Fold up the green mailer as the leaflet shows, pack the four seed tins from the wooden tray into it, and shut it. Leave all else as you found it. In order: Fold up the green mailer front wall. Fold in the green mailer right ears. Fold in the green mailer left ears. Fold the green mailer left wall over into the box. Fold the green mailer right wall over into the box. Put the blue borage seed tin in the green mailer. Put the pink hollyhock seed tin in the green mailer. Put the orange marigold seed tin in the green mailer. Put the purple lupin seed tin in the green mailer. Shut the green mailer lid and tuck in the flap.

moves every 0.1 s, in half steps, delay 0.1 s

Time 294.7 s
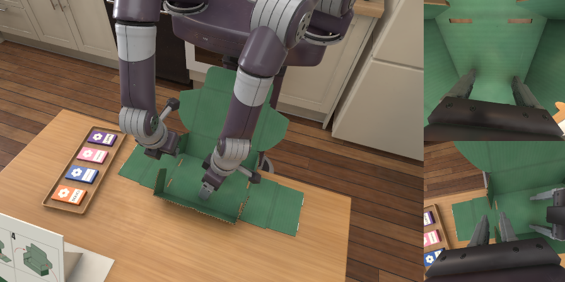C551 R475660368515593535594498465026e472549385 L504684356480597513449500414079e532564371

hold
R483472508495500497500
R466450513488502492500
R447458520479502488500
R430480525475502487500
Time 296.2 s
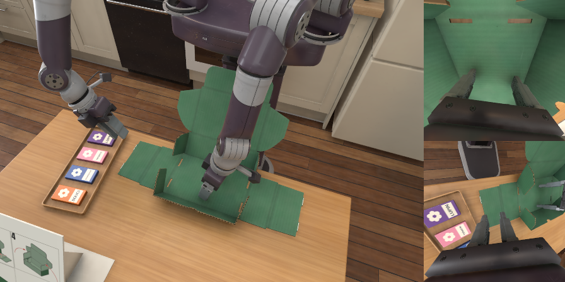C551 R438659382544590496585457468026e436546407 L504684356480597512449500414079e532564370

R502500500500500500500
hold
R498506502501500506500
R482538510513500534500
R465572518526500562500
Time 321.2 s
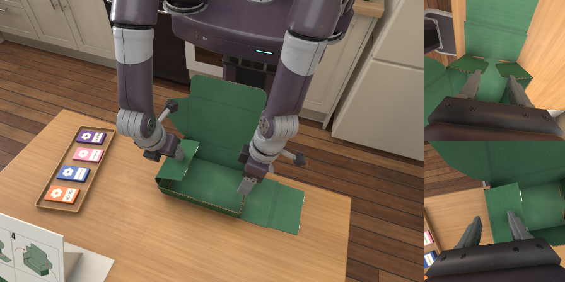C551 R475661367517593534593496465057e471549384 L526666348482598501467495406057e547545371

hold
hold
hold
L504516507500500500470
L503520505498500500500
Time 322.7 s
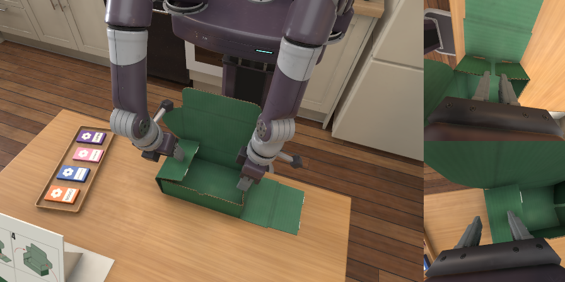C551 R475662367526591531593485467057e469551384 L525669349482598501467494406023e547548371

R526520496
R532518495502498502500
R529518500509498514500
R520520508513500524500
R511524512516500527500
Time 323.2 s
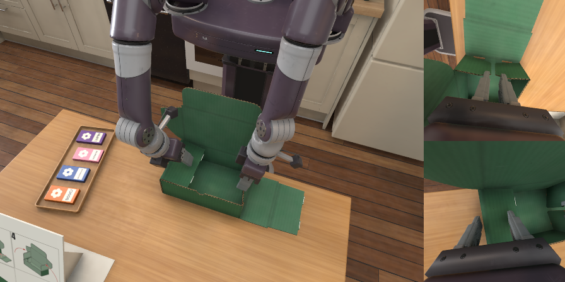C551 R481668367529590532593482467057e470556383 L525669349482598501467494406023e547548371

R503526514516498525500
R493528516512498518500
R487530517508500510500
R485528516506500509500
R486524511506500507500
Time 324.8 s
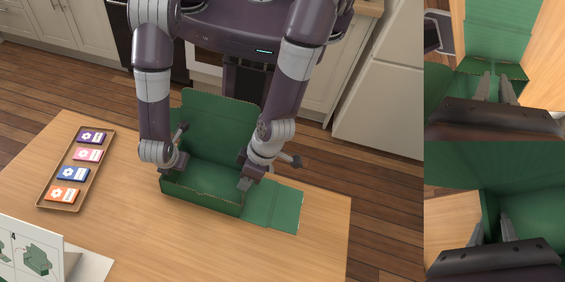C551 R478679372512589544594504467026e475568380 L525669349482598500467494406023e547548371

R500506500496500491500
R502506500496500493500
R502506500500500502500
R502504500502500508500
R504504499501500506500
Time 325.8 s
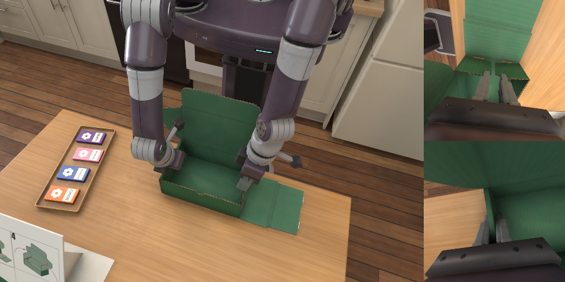C551 R477679372516589543594500466014e473568380 L525669349482598500467494406023e547548371

R504522501500500500504
R504520501
R504518501
R505520503
R505522503
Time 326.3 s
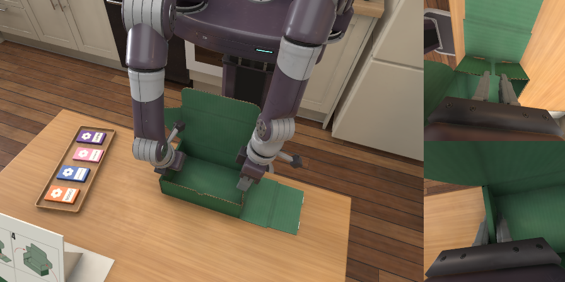C551 R477680372515590541594500466014e473568380 L525669349481598500467494406023e547548371

R505522503
R507522505
hold
hold
R506516507510500498490 L505502503
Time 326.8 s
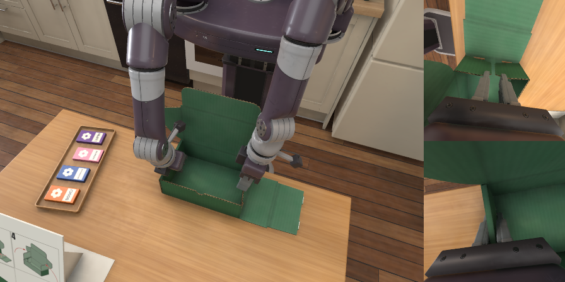C551 R477681371514591539594499466014e473568380 L525669349481598500467494406023e547548371

R506512507 L509488502506496499500
L537470490516482490500
L569456477530464479500
L593466466541448471500
L606488461544436466500
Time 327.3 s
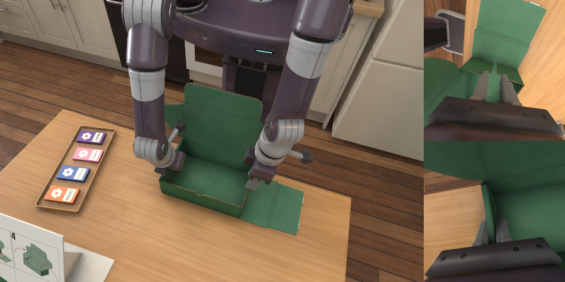C551 R477681371514591539594499466014e474568380 L535662346490599513485511402027e551541361

L601504466528426467500
L582516474507418468500
R506512507512498497500 L569522479498412470500
L563524478492412471500
L561526479489414470500
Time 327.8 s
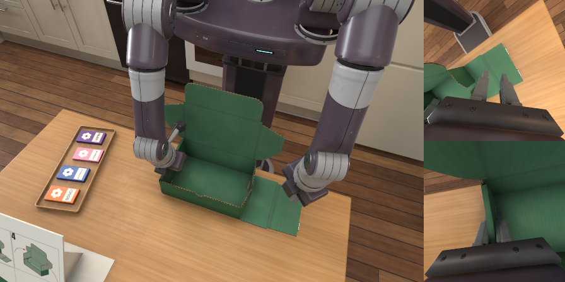C551 R477681371515591539594499466014e473568380 L558665338500597525559520422027e563547353

L561532481486418472500
L558550485482438481500
L549562491477462491500
L532546495483482496500
L514520497491492498500
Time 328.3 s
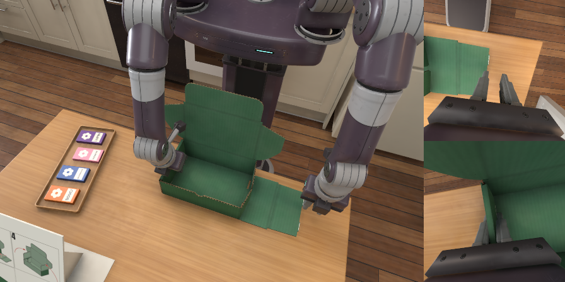C551 R477681371515591539594499466014e473568380 L571677335505599513593501464027e569554351

L504506499
hold
hold
hold
hold
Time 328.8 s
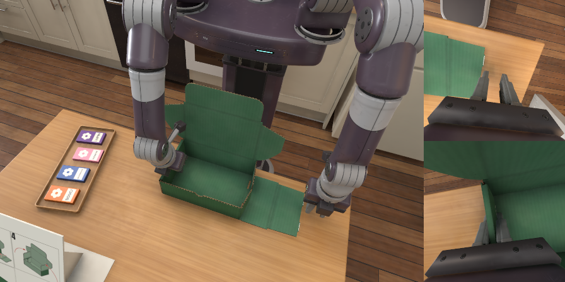C551 R477681371515591539594499466014e473568380 L573679334505599510594498467027e570556351

R504512507
L498500498
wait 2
L500500498
hold
L500502498
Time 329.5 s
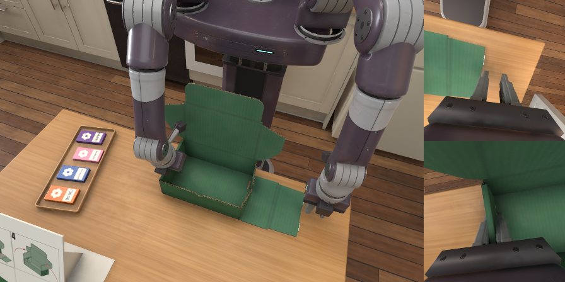C551 R477681371515591539594499466014e473568380 L573679334505599510594498467027e570556351

L497510495500502498500
L494516489
L494520491500502500500
L497520497
L500518500
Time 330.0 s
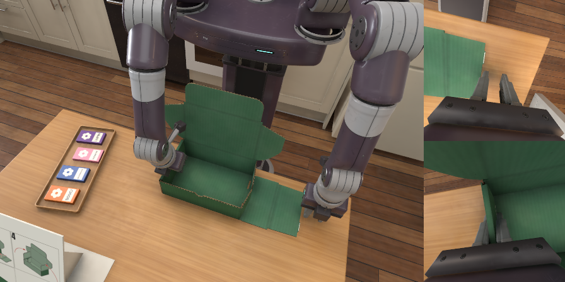C551 R477681371515591539594499466014e473568380 L572683332506599510594498466027e569560350

L500514500
L500508500
hold
hold
L500504500
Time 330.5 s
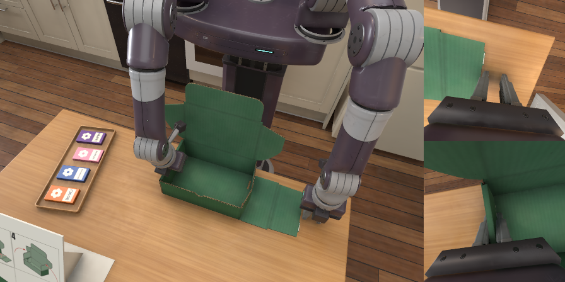C551 R477681371515591539594499466014e473568380 L572685332505599510594498466027e570562350

L498500500
L494500501
L492500502
L494500501
hold
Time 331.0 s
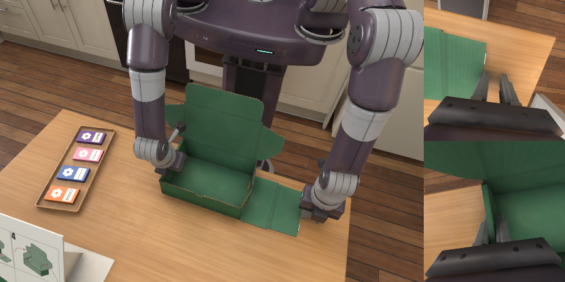C551 R477681371515591539594499466014e473568380 L571685333506599510594498466027e569562350

hold
L493500504
L487500505
L489498504
L491496504
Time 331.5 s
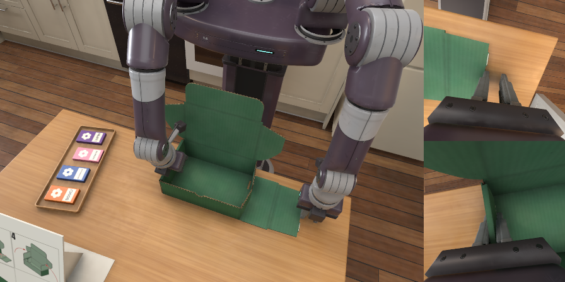C551 R478681371515591539594499466014e473568380 L570685333506599509594498466024e568562350

L491490504504500507500
L489484504507502515500
L485476507512502528500
L481470508515500540500
L476472511519500549500
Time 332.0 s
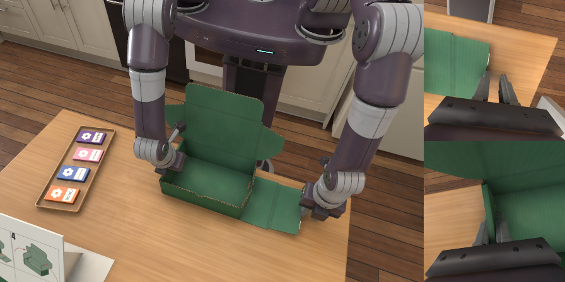C551 R477681371515591539594499466014e473568380 L569680333493599515593512466023e574558350

L468476513520500553500
L459486517517500552500
L451496519516500544500
L443508522512502528500
L445504520507502515500
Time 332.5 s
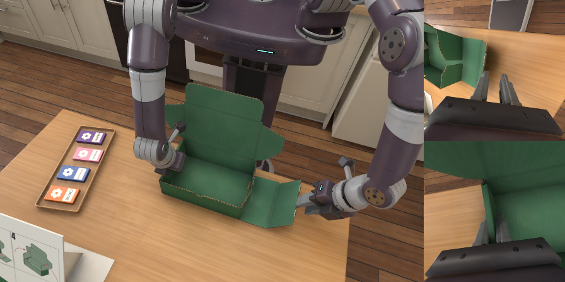C551 R477681371514591539594500466014e473568380 L560676336454584529579553471026e582565349

L447486522508504500500
L447468522511508485500
L451456521511512473500
L453456520508512463500
L451458519504508454500
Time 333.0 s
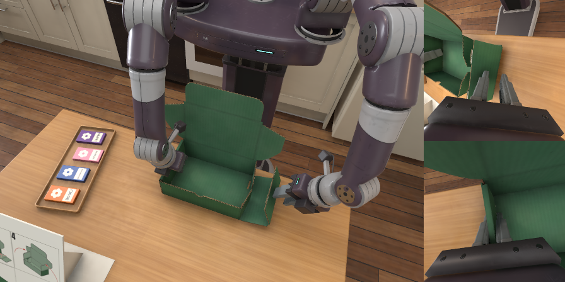C551 R477681371514591539594500466014e473568380 L548670341463585537582549470026e571559349

L449462519502506451500
L449472519498504453500
L451480519495502460500
L456490516494500473500
L464496514494500483500
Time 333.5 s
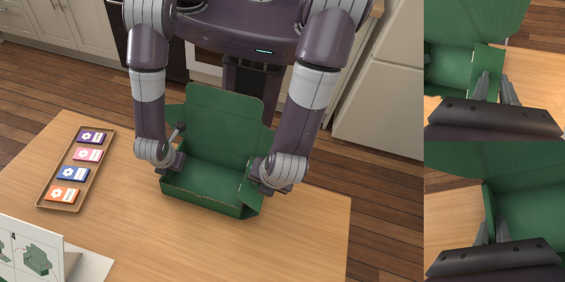C551 R477681371514591539594500466013e474568380 L535662346502592539593512466026e546548356

L479500509496500491500
L493500504499500496500
hold
hold
L500502500
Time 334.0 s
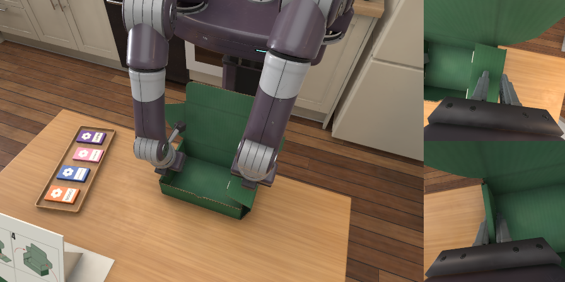C551 R477681371514591539594500466013e474568380 L530661348511593536594502466027e540548359

L498504500501500504531
L498512500505500515500
L496518501510500527500
L493520504513500534500
L485522505510500528500
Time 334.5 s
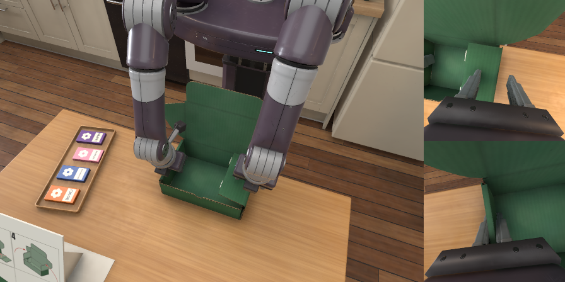C551 R477681371514591539594500466013e474568380 L529663348501592539593514466058e543550357

L476520511504500511500
L473518516500500492500
L481520516497500478500
L493522516496500470500
L503524514496502470500
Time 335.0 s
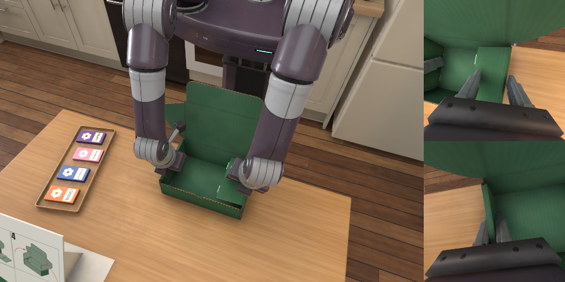C551 R477681371514591539594500466013e474568380 L524668351497590543592519467058e540556356

L509530512498502474500
L516532509500500482500
L522532506499500488500
L523528501500500490500
L518524498500500492500
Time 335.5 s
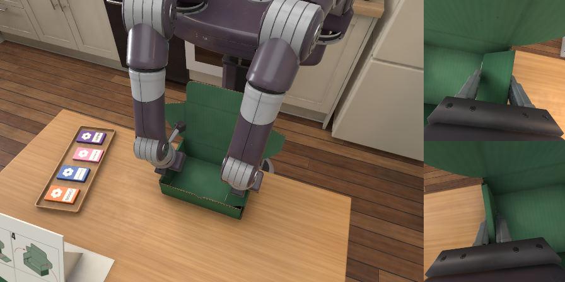C551 R477681371514591539594500466013e474568380 L527676354516590541594499466058e534563358

L510516498499500494500
L504508499
hold
hold
hold
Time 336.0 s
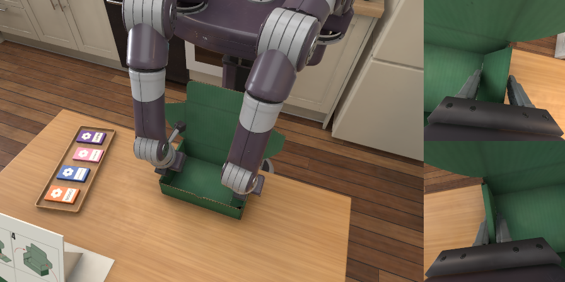C551 R477681371514591539594500466013e474568380 L529680353520589541594495466058e534567357

L501500504500502500460
L502502508500504500460
L501502506501502506460
L500500502504500511490
L496502501506502511490
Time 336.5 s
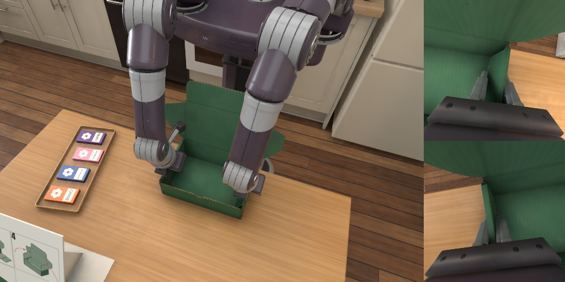C551 R477681371514591539594500467013e474568380 L530680354518589541594497465027e535566357

L496502501504502509490
L496502501500500500490
L495502503498500492490
L493500504496502493491
L490500502499502496491
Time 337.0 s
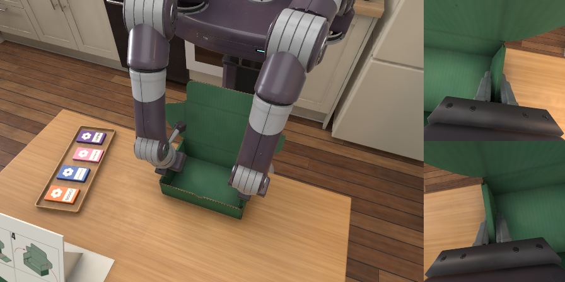C551 R477681371514591539594500467013e474568380 L531680354514589543594502465017e537566356

L490500502500502498491
L490500502500502500492
hold
hold
hold
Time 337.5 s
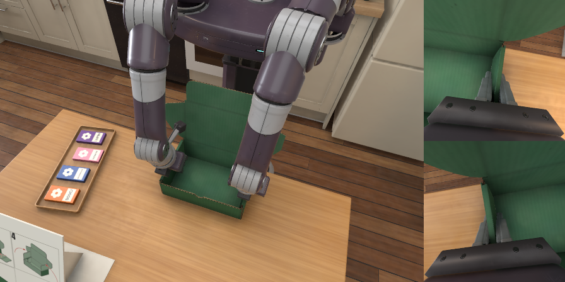C551 R477681371514591539594500467013e473568380 L531680354515589543594501465016e536566356

hold
hold
L496500499497500495500
L501500496496498493500
L501500496500498498500
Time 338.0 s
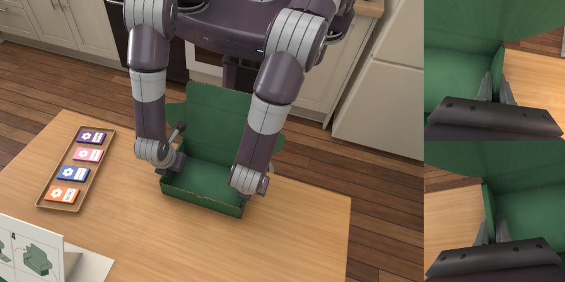C551 R477681371514591539594500467013e474568380 L531680354516589543594500466015e536566356

L499500496501500504500
L500500498502500508500
L500500498502500510500
L500500498500500502500
L502500500499500494500
